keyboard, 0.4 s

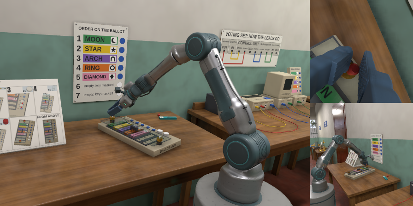R -183 457 1331, -65 71 25, 9 -25 96, 14. Base. Camera 551, 3 28 96, 100 -10 0

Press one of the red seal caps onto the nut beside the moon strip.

> f3 x14
